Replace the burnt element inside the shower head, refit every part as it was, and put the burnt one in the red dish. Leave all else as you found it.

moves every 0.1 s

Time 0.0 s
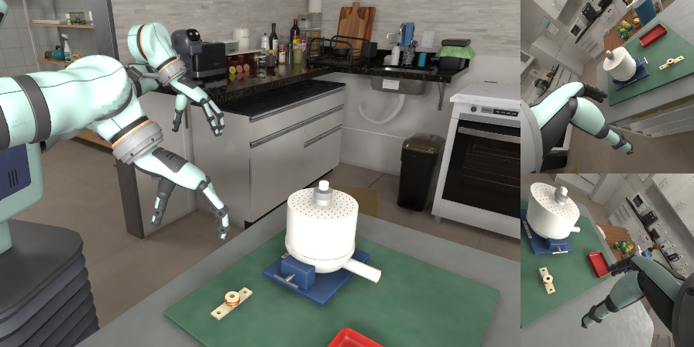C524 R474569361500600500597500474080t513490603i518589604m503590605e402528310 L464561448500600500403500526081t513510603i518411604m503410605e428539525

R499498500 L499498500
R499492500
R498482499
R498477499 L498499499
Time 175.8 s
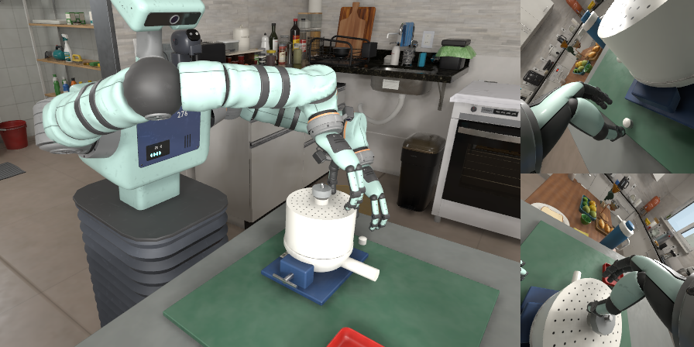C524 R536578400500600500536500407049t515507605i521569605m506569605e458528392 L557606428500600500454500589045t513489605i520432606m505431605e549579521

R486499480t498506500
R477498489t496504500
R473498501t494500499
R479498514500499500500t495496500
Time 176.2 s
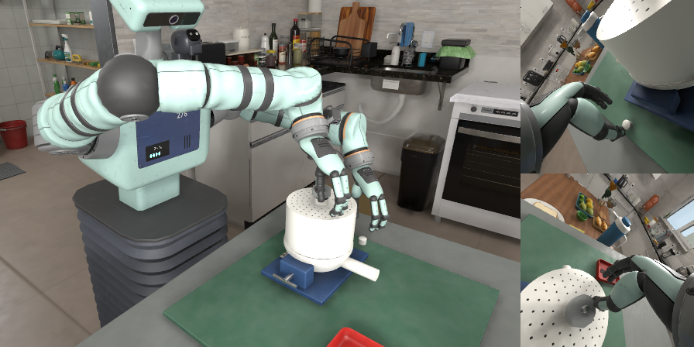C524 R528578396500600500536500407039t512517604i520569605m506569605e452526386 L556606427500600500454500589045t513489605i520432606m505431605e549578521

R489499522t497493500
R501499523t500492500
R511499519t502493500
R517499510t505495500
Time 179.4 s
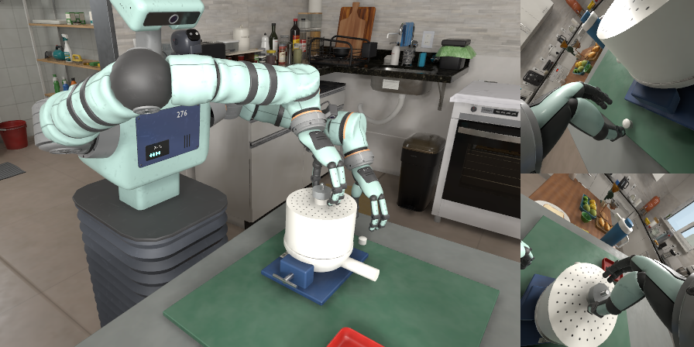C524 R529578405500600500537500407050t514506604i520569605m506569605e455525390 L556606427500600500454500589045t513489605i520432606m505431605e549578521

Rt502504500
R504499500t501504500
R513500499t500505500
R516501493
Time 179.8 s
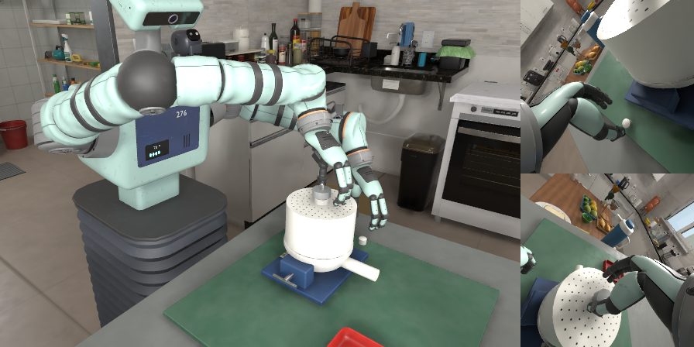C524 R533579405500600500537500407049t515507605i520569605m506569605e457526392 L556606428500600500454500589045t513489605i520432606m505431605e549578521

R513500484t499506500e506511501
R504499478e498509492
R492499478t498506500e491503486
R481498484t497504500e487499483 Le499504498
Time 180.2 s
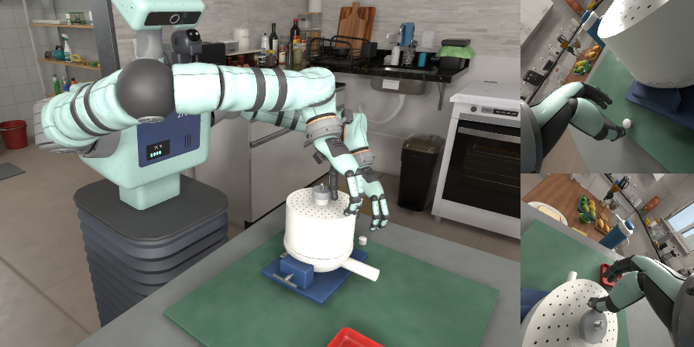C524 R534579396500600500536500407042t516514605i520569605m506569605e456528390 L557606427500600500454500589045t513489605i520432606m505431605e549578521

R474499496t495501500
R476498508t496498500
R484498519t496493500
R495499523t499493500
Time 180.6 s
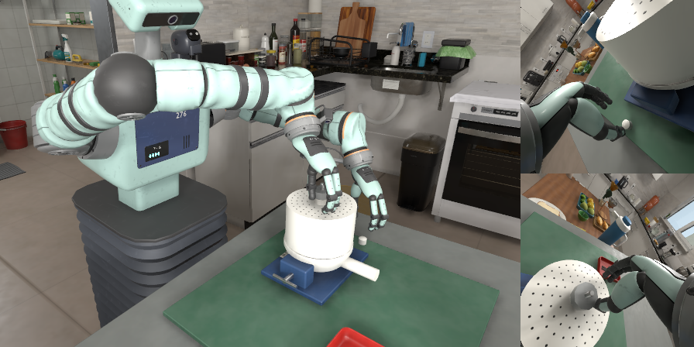C524 R526579400500600500537500407041t509515604i520569605m506569605e451526385 L556606427500600500454500589045t513489605i520432606m505431605e549579521

R507499521t501493500
R510499515t504493500
R506499507t506497500
Rt506500500
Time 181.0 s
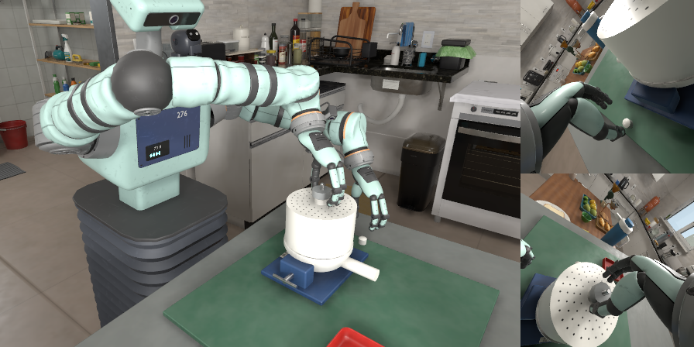C524 R529579405500600500537500407049t511507604i520569605m506569605e455526390 L556606428500600500454500589045t513489605i520432606m505431605e549579520

hold
Rt502502500
hold
R498498501i500497500m500498500 L499500501t500497500i500503500m500503500
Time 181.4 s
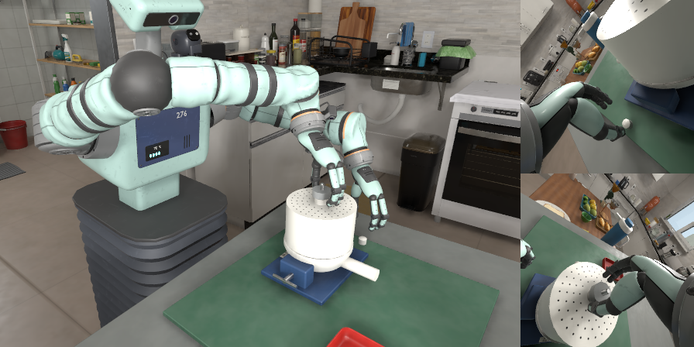C524 R529579405500600500537500407048t514507604i520568605m506569605e455525390 L556606427500600500454500589045t513489605i520432606m505431605e549579520

R497498504t499501500i500495500m500495500 L500508502t500495500i500505500m500505500
R495498507i500495500 L500516503t500495500i500505500m500505500
R496498506i500495500m500495500 L499520502t500495500i500506500m500505500
Ri500496500m500496500 L498520501t500496500i500506500m500505500
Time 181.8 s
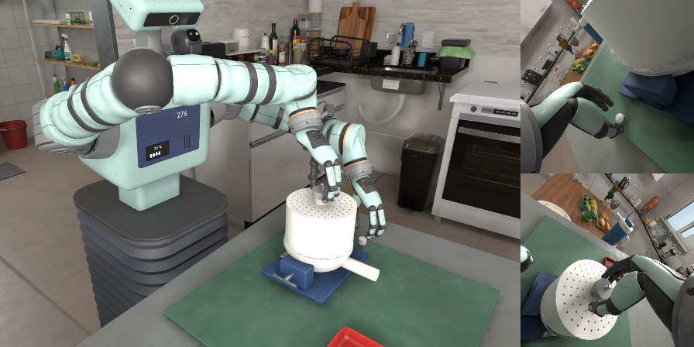C524 R528579408500600500537500407042t513508604i520562605m506563605e455525391 L557614428500600500454500589033t513484605i520439606m505438605e548583522

R498498500i500496500m500496500 L498516500t499496500i500506500m500505500
Ri500496500m500500501 L499511500t499496500i500506500m500505500
Rt500502500i500501500m499500500 L498505500t500496500i500506500m500505500
Rt500506500i500499499m500498499 Lt500495500i500506500m500505500
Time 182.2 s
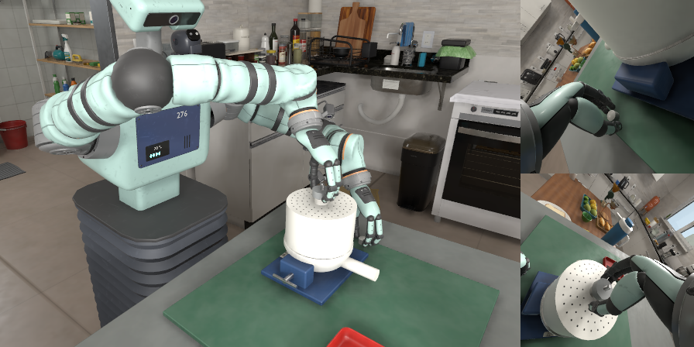C524 R528579407500600500537500407039t513509604i520561605m505562605e455525391 L557618428500600500454500589021t513479605i520446606m505444605e546586523

Rt500510500i500497500m500496499 Lt500495500i500506500m500505500
R498498500500503500500t500513499i500495499m500494498 Lt500495500i500506500m500505500
R499499500500520500500 L499498500t500495500i500507500m500505500
R499499500500539500500t501510499i499492499m500492499 Lt500499500i500502499m500505500
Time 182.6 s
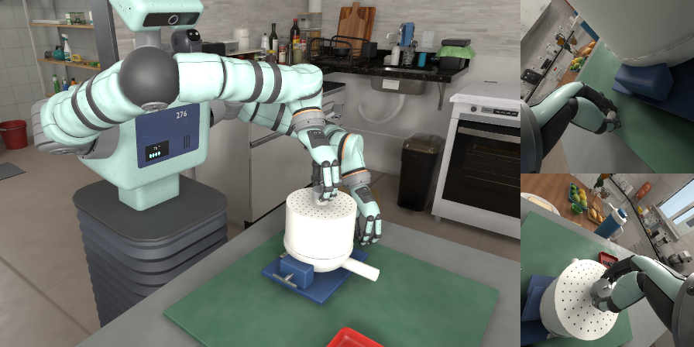C524 R528579407500600500516500401029t511517604i520558605m505558604e457524394 L556618428500600500454500589012t512476605i520452607m505449606e546586523

R499498501500546500500 Lt500496499i499503499m500501500
R499498501500544500500t504511498i499493499e522509536 Lt501491497i499504498m500502498
R499499501499528500500 Lt501486496i499506498m500504498
Rt505510498 Lt502486496i499507497m500505497
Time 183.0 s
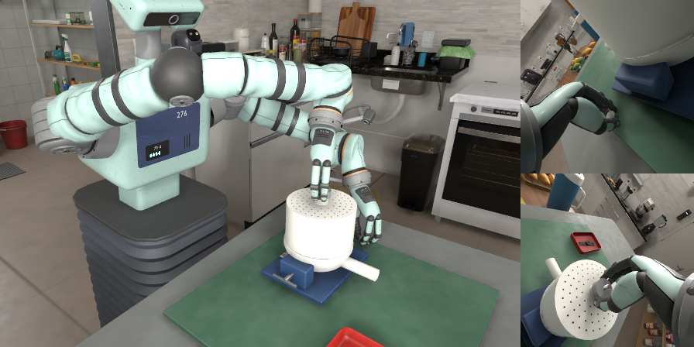C524 R528579407499600500465500406027t510518604i520558605m506559606e465526407 L557618428500600500454500589010t512474604i520452606m505449605e546586522

Rt506510498m499492497 Li498508497m500506497
R499499500500500499500
Li498507498
hold
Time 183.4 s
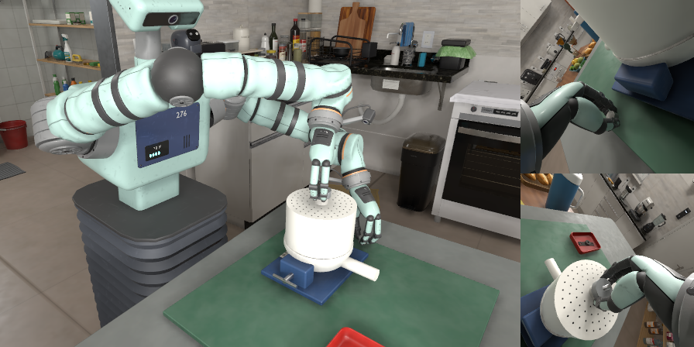C524 R528579407500600500465500406027t510518604i520558605m505558605e465526407 L556618428500600500454500589010t512474604i520453606m506450605e546586523

Rt505507499i499494499m500495499
Rt502502500i500498500m500498500
R499499500500499500500t500499500i500501500m500501500 L499497500
Rt500499500i500501500 L499488500
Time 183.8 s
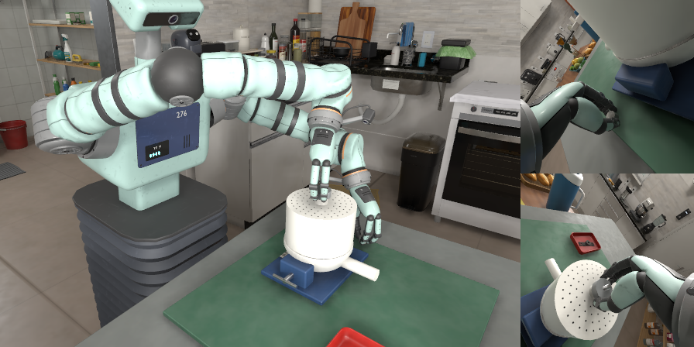C524 R528579407500600500466500406030t510517604i521559606m505559606e465526407 L556617428500600500454500589010t512474604i520453606m506450605e546586522

R499499500500501500500t500498500i500502500m500502500 L499478500
R498498500t500497500i500502500m500502500 L498471500
R498496500500499500500t501495500i500507500m500506500 L498465500
R498485500501496500500t502490500i500512499m500513499 L498461500
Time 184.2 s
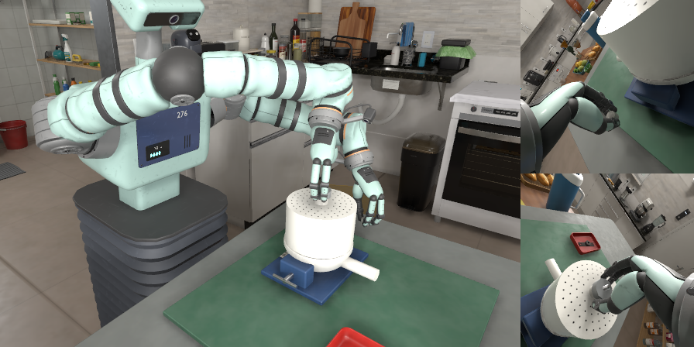C524 R528577407500600500466500406039t510513604i521564606m505564606e465526408 L557604428500600500454500589010t512474604i520453606m506450605e549579521

R497473499501493500500t502488500i500513499m500514499 L498459500
R495464497500489500500t501492500m501509500 L498459500
R491461493500486500500t501496500 L498459500
R482474484500485500500e476484473 L497459499
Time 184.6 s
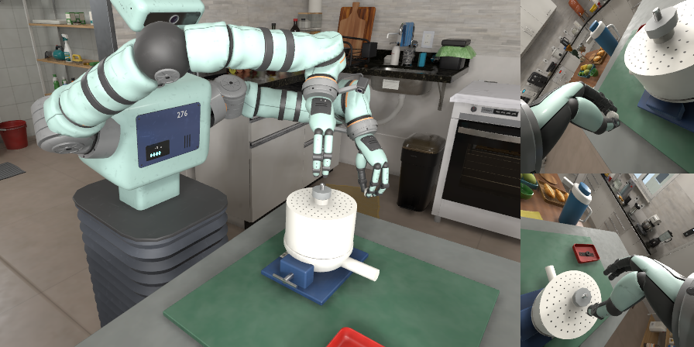C524 R526563405500600500484500401060t512503604i521575605m505576605e460516406 L556586429500600500454500589010t512474604i520453606m506450605e551568519

R474490475500484500500 L494460497
R470497470500483500500 L490464492500502500500
R468498469500483500500 L486469490500505500500
R468498470500483500500 L483475489500508500500
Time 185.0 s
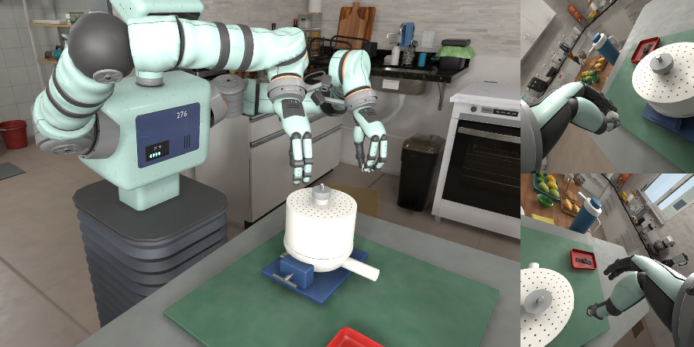C524 R513562392500600500510500401060t512503604i521575605m506576605e444513387 L552572425500600500459500591010t512474604i520453606m506450605e551559515

R469498471500483500500 L480480487500510500500
R469498471500483501500e458509466 L477486485500512500500e497499478
R469497470500483501500 L475491483500513500500e496503477
R469498469500483500500 L474495482500513499500
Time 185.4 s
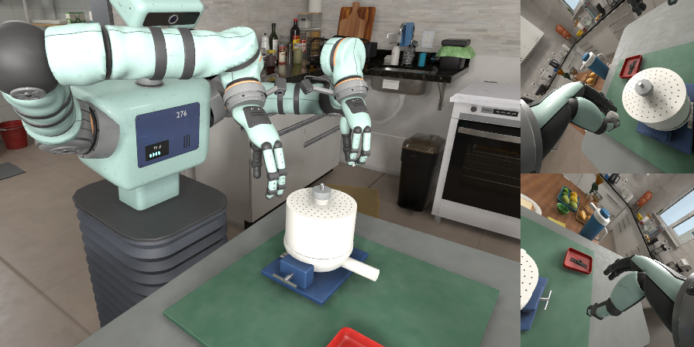C524 R499561379500600499537499407060t512503604i521575605m506576605e424516372 L542567418500600500476500597010t512474604i520453606m506450605e550557506

R469498470500483500500 L473497481500513500500
R469498471501483501500 L473498482500513500500
R471498473500484501500 L475499484500512500500
R477497479500488500500 L479500487500510500500
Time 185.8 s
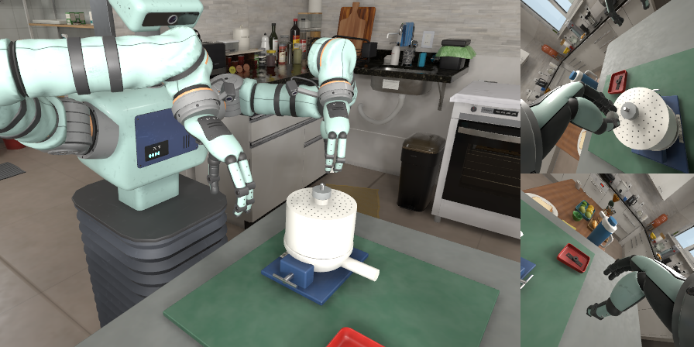C524 R486561366500600500559500419060t512503604i521575605m506576605e402521365 L531567410500600501495499600010t512474604i520453606m506450605e548557497

R484498486500491500500 L484502490499507500500
R493498493 L492506495499504500500
R499498499 L497508500
L500505502
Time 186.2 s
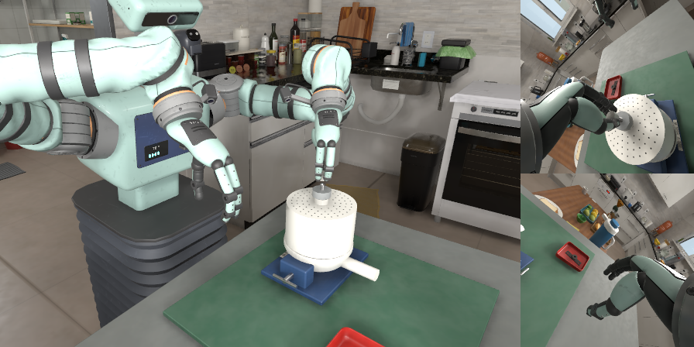C524 R483561363500600500564500423060t512503604i521575605m506576605e395523364 L527570407501600500501500600010t512474604i520453606m506450605e546559493

hold
R499498502500500500500
hold
hold
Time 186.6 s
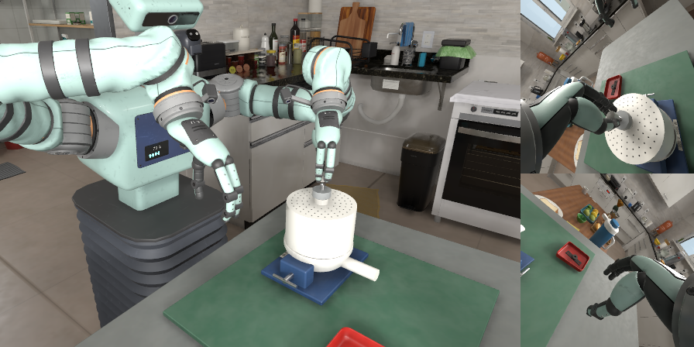C524 R483561363500600500564500423060t512503604i521575605m506576605e395523364 L527570407500600500501500600010t512474604i520453606m506450605e546560493

hold
hold
R501498502 L501499503
hold
R500499502
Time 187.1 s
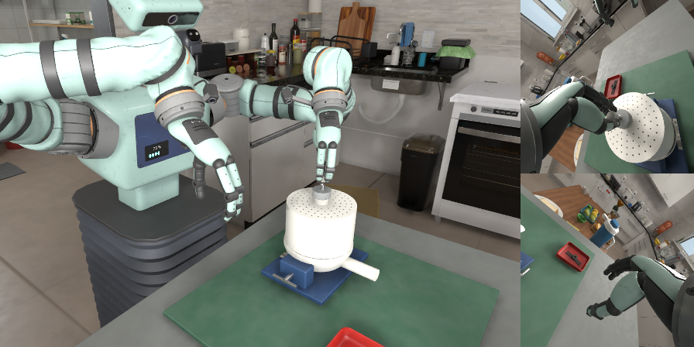C524 R484561363500600500564500423060t512503604i521575605m506576605e395523364 L528570408500600500501500600010t512474604i520453606m506450605e547560494

L499498501
hold
L499499500
L498500499
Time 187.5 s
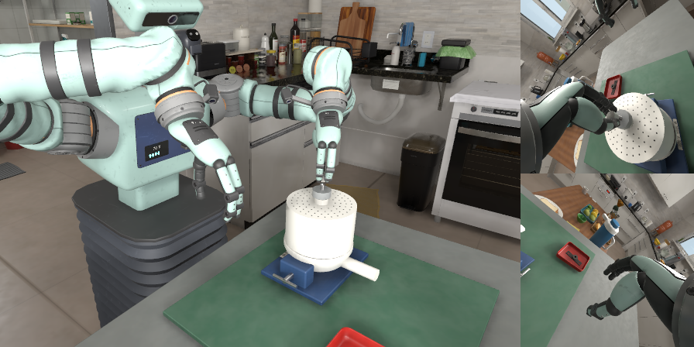C524 R484561363500600500564500423060t512503604i521575605m506576605e395523364 L528570408500600500501500600010t512474604i520453606m506450605e546560494

L498502500
L499505501
L499505501
L499502501t503487496
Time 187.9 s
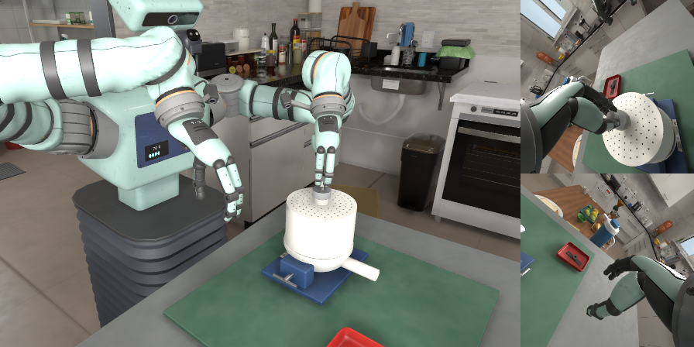C524 R484561363500600500564500423060t512503604i521575605m506576605e395523364 L527572407500600500501500600010t512474604i520453606m506450605e546561494

hold
hold
Lt502490497i499505498m499504499
Lt500497499i500502499m500501499
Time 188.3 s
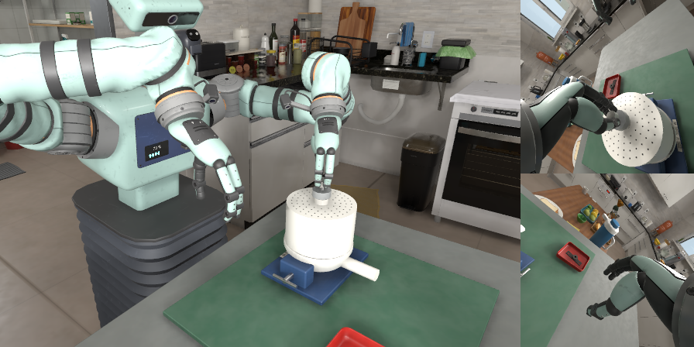C524 R484561363500600500564500423060t512503604i521575605m506576605e395523364 L527573407500600500501500600010t513474604i520452606m506450605e546561494

Lt500501500i500499500m500499500
Lt500501500
Lt500502500i499498500m500498500
Lt500502500i499498500m500497500
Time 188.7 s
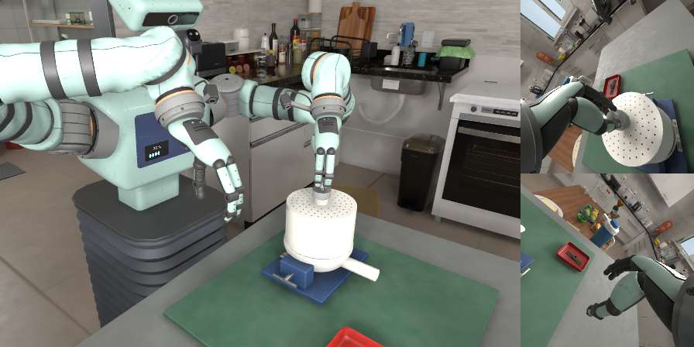C524 R484561363500600500564500423060t512503604i521575605m506576605e395523364 L527573407500600500501500600014t513476605i520451606m506448605e546561494

Lt500504500i500496500m500496500
Lt500502500i500496500m500498500
Lt500499500i500495499m500499500
hold
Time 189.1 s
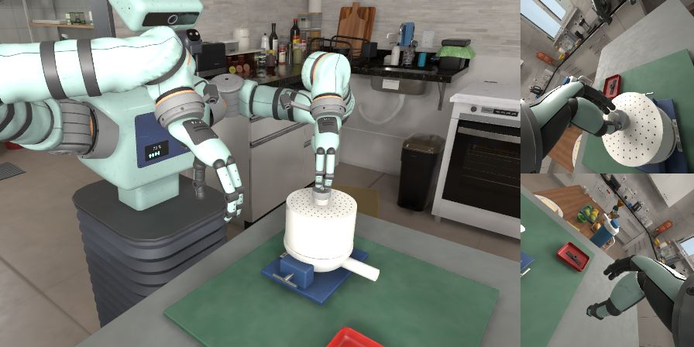C524 R484561363500600500564500423060t512503604i521575605m506576605e395523364 L527573407500600500501500600020t513478605i520446606m506445605e546561494

hold
L500496502
L500493502
L502491503
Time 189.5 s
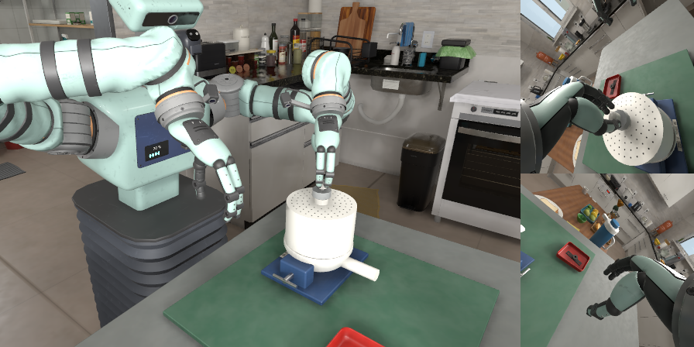C524 R484561363500600500564500423060t512503604i521575605m506576605e395523364 L527572407500600500501500600020t513477605i520444605m506445605e546561494

L503492504
L502495503
Lm500499500
hold
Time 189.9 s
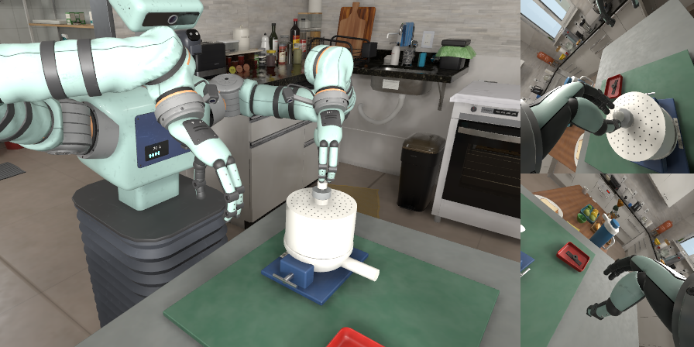C524 R484561363500600500564500423060t512503604i521575605m506576605e395523364 L528570408500600500501500600020t513477605i520444605m506444605e547559494

hold
Lt500494500i500504500m500504500
hold
Lt500495500i500504500m500505500
Lt500496500i500504500m500505500
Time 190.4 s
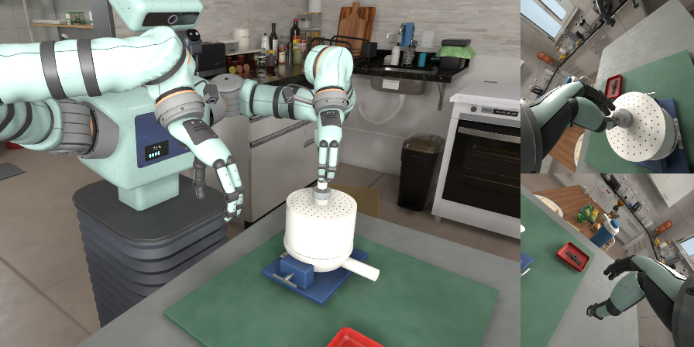C524 R484561363500600500564500423060t512503604i521575605m506576605e395523364 L528570408500600500501500600010t513471605i520448605m506449605e547559494

Li500504500m500505500
Lt500499500m500501500
Lt500495498m500502499
Lt500499500i500501500m500501500
Lt500497499
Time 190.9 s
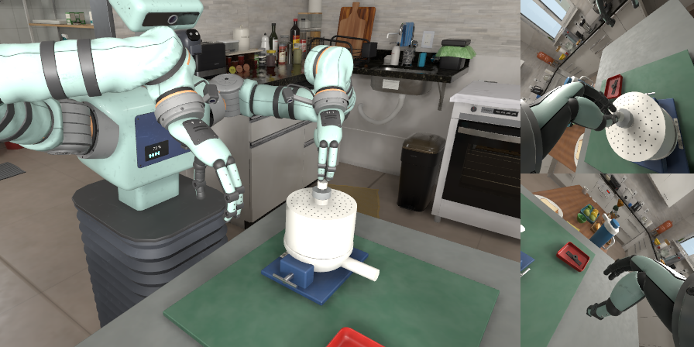C524 R484561363500600500564500423060t512503604i521575605m506576605e395523364 L528570408500600500501500600003t513467604i520452605m506453605e547559494

L500500501t500494498i500503499m499503499
L500502501t500501500i500501500m500500501
L499504501m500499500
L499505501e499509498
